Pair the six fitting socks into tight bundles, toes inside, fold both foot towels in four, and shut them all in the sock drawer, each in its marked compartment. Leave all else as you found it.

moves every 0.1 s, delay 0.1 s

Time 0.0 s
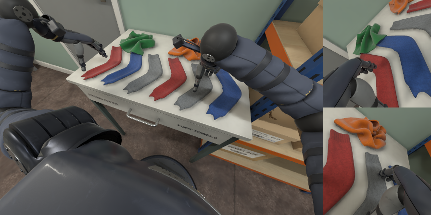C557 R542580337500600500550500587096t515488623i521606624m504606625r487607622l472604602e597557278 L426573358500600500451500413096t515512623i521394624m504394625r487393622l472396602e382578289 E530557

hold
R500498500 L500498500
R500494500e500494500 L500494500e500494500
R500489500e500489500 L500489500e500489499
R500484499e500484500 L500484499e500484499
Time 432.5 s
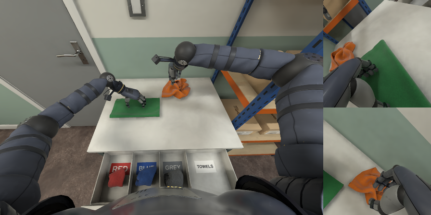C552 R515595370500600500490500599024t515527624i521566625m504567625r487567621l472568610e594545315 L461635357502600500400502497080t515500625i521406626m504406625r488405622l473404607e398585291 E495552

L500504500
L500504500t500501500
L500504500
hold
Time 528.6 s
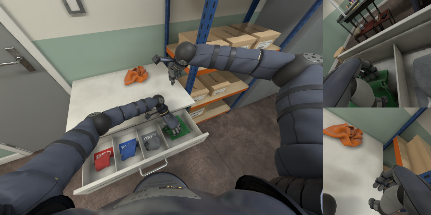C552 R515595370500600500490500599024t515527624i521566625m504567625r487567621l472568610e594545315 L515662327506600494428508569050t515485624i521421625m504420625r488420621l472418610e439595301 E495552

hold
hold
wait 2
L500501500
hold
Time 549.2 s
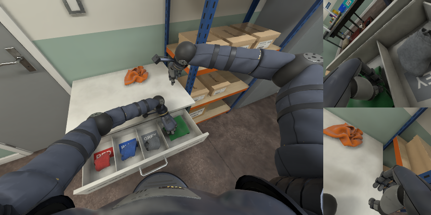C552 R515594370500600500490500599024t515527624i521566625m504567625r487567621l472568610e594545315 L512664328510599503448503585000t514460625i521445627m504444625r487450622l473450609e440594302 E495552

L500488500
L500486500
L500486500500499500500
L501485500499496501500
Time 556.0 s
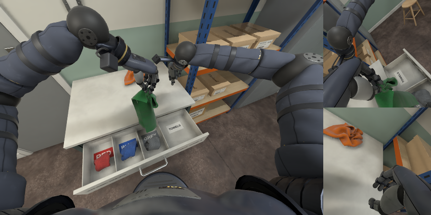C552 R515594370500600500490500599024t515527624i521566625m504567625r487567621l472568610e594545315 L487568324499600500408499461000t510458624i521446626m504443625r488451622l473450609e393549295 E495552

L482490504
L483491504
L483491504
L484492505500501500500
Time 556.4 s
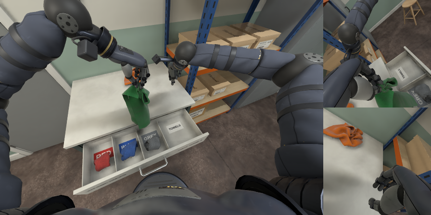C552 R515594370500600500490500599024t515527624i521566625m504567625r487567621l472568610e594545315 L479564326499600500408499461000t510458624i521446626m504443625r488451622l473450609e389549291 E495552

L484493506
L485493506
L485493506
L485494507500501500500
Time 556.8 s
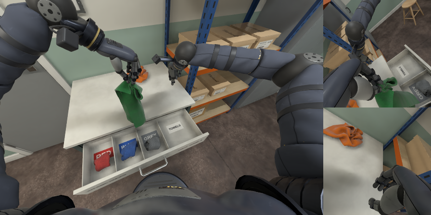C552 R515594370500600500490500599024t515527624i521566625m504567625r487567621l472568610e594545315 L472561328499600500408499462000t511458624i521446626m504443625r488451622l473450609e386548288 E495552

L485494508e496496495
L485495508
L486495508
L487495508500501500500
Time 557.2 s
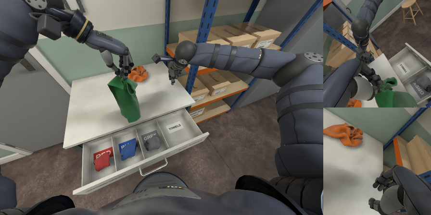C552 R515594370500600500490500599024t515527624i521566625m504567625r487567621l472568610e594544315 L465558332500600500407500463000t511458624i521446626m504443625r488451622l473450609e384547286 E495552

L487496508
L488496508
L489497507500500501500
L493498504
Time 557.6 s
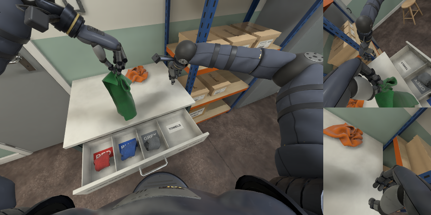C552 R515594370500600500490500599024t515527624i521566625m504567625r487567621l472568610e594544315 L460556335500600500407500464000t511458624i521446626m504443625r488451622l473450609e384547286 E495552

hold
hold
hold
hold
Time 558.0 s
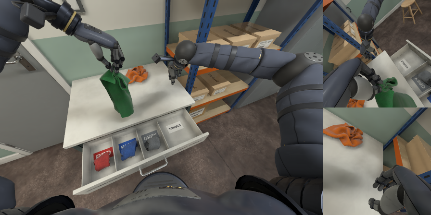C552 R515594370500600500490500599024t515527624i521566625m504567625r487567621l472568610e594544315 L459556336499600500407499464000t511458624i521446626m504443625r488451622l473450609e384547286 E495552

hold
hold
hold
hold
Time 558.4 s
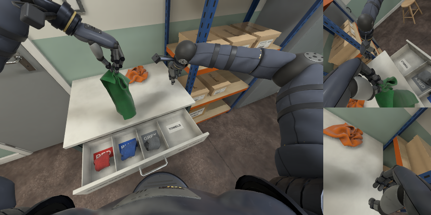C552 R515594370500600500490500599024t515527624i521566625m504567625r487567621l472568610e594544315 L459556336499600500407499464000t511458624i521446626m504443625r488451622l473450609e384547286 E495552

hold
hold
hold
L499500503500505499500
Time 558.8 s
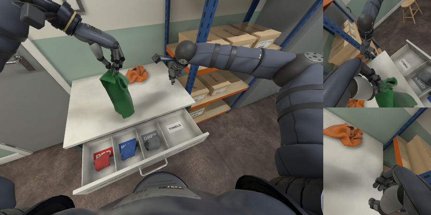C552 R515594370500600500490500599024t515527624i521566625m504567625r487567621l472568610e594544315 L459556336499600500407499464000t511458624i521446626m504443625r488451622l473450609e384547286 E495552

L499500505500509499500
L499500507500510500500
L499500507500510500500
L498500507500510500500
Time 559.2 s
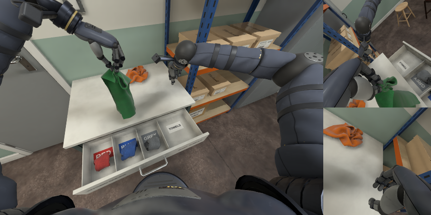C552 R515594370500600500490500599024t515527624i521566625m504567625r487567621l472568610e594544315 L458556338500600500403500476000t511458624i521446626m504443625r488451622l473450609e386548288 E495552

L498500506500511500500
L498500506500511500500
L499500507500511500500
L499500507500511500500
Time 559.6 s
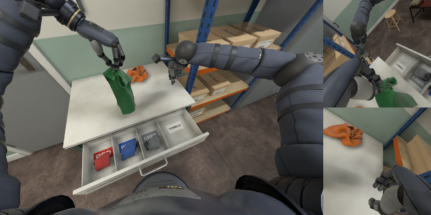C552 R515594370500600500490500599024t515527624i521566625m504567625r487567621l472568610e594544315 L457556341500600500400500492000t512458624i521446626m504443625r488452622l473450609e390549292 E495552

L499501506500512500500
L498501506500512500500e510495509
L499501507500512500500
L498501507500513500500
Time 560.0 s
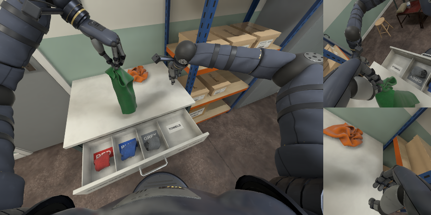C552 R515595370500600500490500599024t515527624i521566625m504567625r487567621l472568610e594545315 L457557344500600500401500510000t512458624i521446627m504443625r488452622l473450609e394549296 E495552

L498502506500513501500
L499501507500513500500
L499501507500513500500
L499501506500514500500e512493506
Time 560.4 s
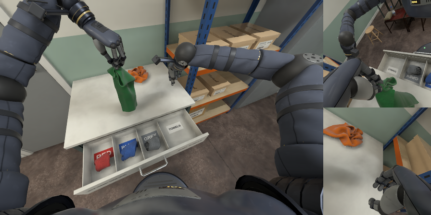C552 R515595370500600500490500599024t515527624i521566625m504567625r487567621l472568610e594545315 L456559347501600500405501530000t513458624i521445627m504444625r488452622l473450609e400548300 E495552

L498502506501514500500e510487505
L497503507501514501500e511486505
L498503507500514501500e513487505
L498505507500514500500e513488505
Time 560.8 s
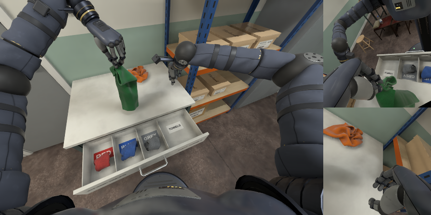C552 R515594370500600500490500599024t515527624i521566625m504567625r487567621l472568610e594545315 L455559350500600500413500549000t513458624i521445627m504444625r488452622l473450609e405542302 E495552

L497506507500514500500e515490507
L496506507500515500500e515486505
L496508506500515500500e514480503
L496508505500515501500e516474501
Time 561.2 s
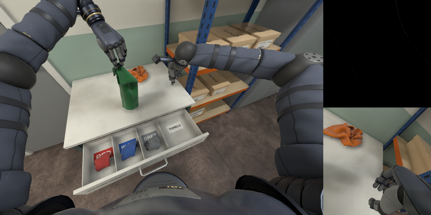C552 R515595370500600500490500599024t515527624i521566625m504567625r487567621l472568610e594545315 L454562353501600500426501567000t514458624i521445627m504444625r488452622l473450609e412536304 E495552

L496508504501515501500e516475500
L495508502501513500500e512481499
L494509500500510500500e508488499
L491511498500507500500e499496498
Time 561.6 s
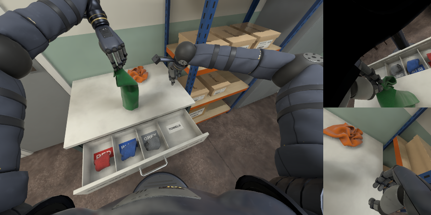C552 R515595370500600500490500599024t515527624i521566625m504567625r487567621l472568610e593545315 L451566355500600500441500581000t514458624i520445627m504445625r488452622l473450609e417527304 E495552

L488512496500504500500e491502497
L484514494500503500500e486505497
L482515494500503500500e484506495
L481515493500503500500e483506494
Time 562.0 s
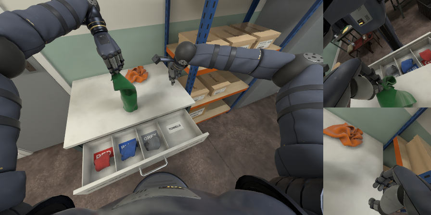C552 R515594370500600500490500599024t515527624i521566625m504567625r487567621l472568610e594545315 L446571353500600500447500585000t514458624i520445627m504445625r488452622l473450609e412529302 E495552

L480515493500503500500e484506495
L481516494500503500500e485506494
L482516494500503500500e486507494
L484515494e487506494
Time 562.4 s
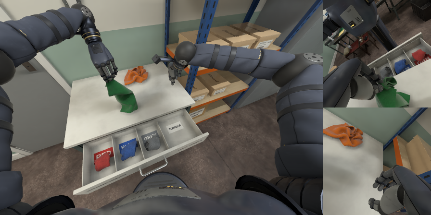C552 R515595370500600500490500599024t515527624i521566625m504567625r487567621l472568610e594545315 L437579350500600500451500587000t515458624i520444627m504445625r488452622l473450609e405532300 E495552

L485515494e488505494
L485515494
L485515494
L486515494
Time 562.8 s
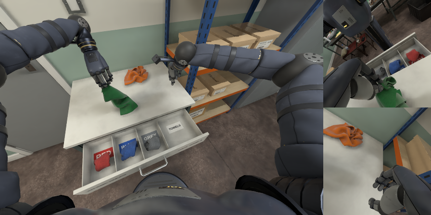C552 R515594370500600500490500599024t515527624i521566625m504567625r487567621l472568610e594545315 L430585347500600500452500587000t515458624i520444627m504445625r488452622l473450609e399534297 E495552

L485516493
L486516493
L486515494
L486515494
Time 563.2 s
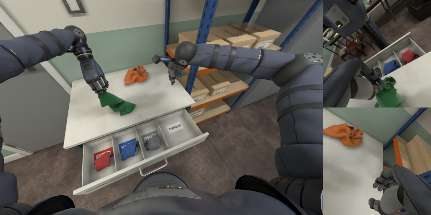C552 R515594370500600500490500599024t515527624i521566625m504567625r487567621l472568610e594545315 L424592345500600500452500588000t515458624i520444627m504445625r488452622l473450609e394538294 E495552

L486515494e492504495
L486515494e492504494
L487515494e492505494
L487515494e492507494
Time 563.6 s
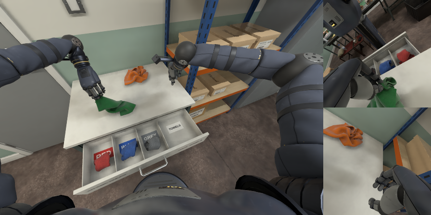C552 R515594370500600500490500599024t515527624i521566625m504567625r487567621l472568610e594545315 L418599342500600500452500588000t515458624i520444627m504445625r488452622l473450609e391540291 E495552

L486514494e493505495
L486514494
L486514494
L486514494
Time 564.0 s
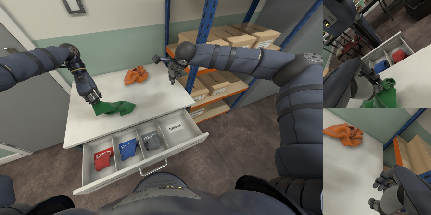C552 R515594370500600500490500599024t515527624i521566625m504567625r487567621l472568610e594545315 L412606339500600500452500587000t515458624i520444627m504445625r488452622l473450609e387543289 E495552

L486513494
L487513494
L487513494
L487512494
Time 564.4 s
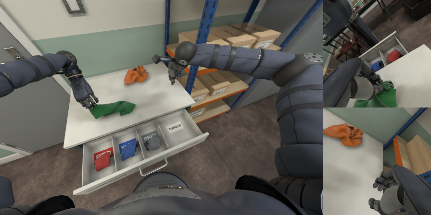C552 R515594370500600500490500599024t515527624i521566625m504567625r487567621l472568610e594545315 L406612337500600500452500588000t515458624i520444627m504445625r488452622l473450609e385546286 E495552

L487512495
L487512495
L487512494
L488511494e496502495
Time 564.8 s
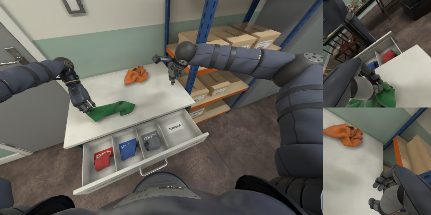C552 R515594370500600500490500599024t515527624i521566625m504567625r487567621l472568610e594545315 L400617334500600500452500587000t514458624i520444627m504445625r488452622l473450609e383548284 E495552

L488511495e498501498
L488511495
L488511495
L488511495
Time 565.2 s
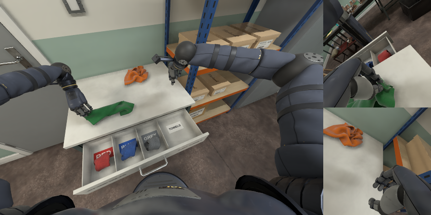C552 R515594370500600500490500599024t515527624i521566625m504567625r487567621l472568610e594544315 L395622332500600500452500587000t514458624i520444627m504445625r488452622l473450609e381549283 E495552

L489511495
L489510495
L489510496
L490509496
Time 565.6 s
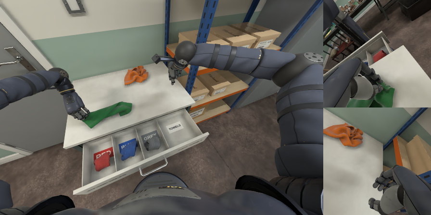C552 R515594370500600500490500599024t515527624i521566625m504567625r487567621l472568610e594544315 L389627330500600500452500588000t514458624i520444627m504445625r488452622l473450609e380552282 E495552

L490509496
L490509495
L491508496
L495505498
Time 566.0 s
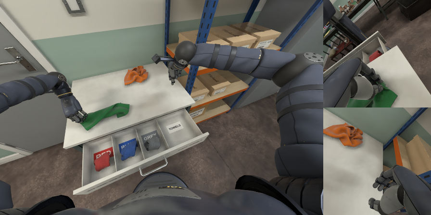C552 R515594370500600500490500599024t515527624i521566625m504567625r487567621l472568610e594544315 L385631328500600500452500587000t514458624i520444627m504445625r488452622l473450609e380554281 E495552

L498502499
hold
hold
Lt505465481m501509496
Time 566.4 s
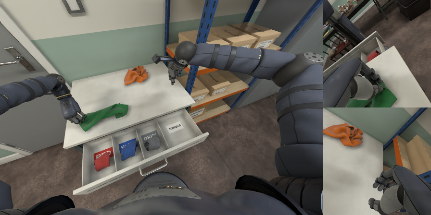C552 R515594370500600500490500599024t515527624i521566625m504567625r487567621l472568610e594544315 L384632328500600500452500588000t514458624i520444627m504445625r488452622l473450609e379554280 E495552

Lt504477489i499515494m501503498r499494501l498494501
Lt501502498i500497498m500491500r499487501l498486501
Lt501520500i501485499m500487500r499477500l499479500
L501500500t500524500i501483499m500485500r501483500l501485500
Lt500521501i501485499m500489501r501491499l501491499
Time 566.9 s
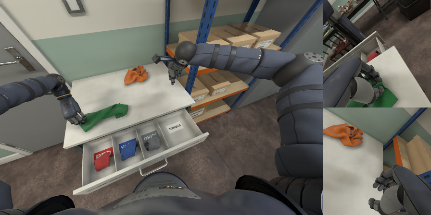C552 R515594370500600500490500599024t515527624i521566625m504567625r487567621l472568610e594544315 L384632328500600500452500588027t515473624i521431626m504432625r487431622l471430610e379554280 E495552

Lt500508500i500495499r501495500l501494499
L500500500t500501500m500499500r500496500
Lt500498500
hold
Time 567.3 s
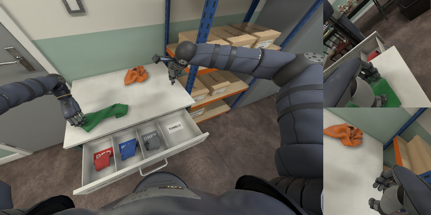C552 R515594370500600500490500599024t515527624i521566625m504567625r487567621l472568610e594544315 L384632328500600500452500588039t515480624i521426625m504427625r488426622l472424609e379554280 E495552

hold
L500501500
hold
L500501500
hold
L500501500
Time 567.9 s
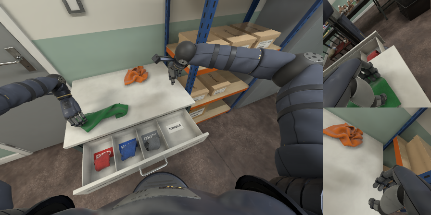C552 R515594370500600500490500599024t515527624i521566625m504567625r487567621l472568610e594544315 L384632328500600500452500588039t515480624i521426625m504427625r488426622l472424609e380554281 E495552

hold
hold
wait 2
L500493499500498500500
L500486499500495500500
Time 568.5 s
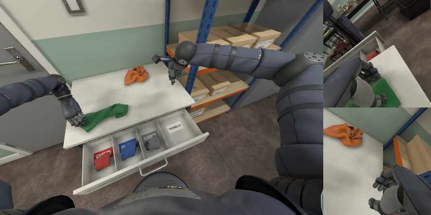C552 R515594370500600500490500599024t515527624i521566625m504567625r487567621l472568610e594544315 L384632328500600500451500587039t515480624i521426625m504427625r488426622l472424609e379554280 E495552

L500483500500494500500e496490495
L500483500500493500500e497491496
L500486500500493500500e496494493
L500489500500492500500e496496493
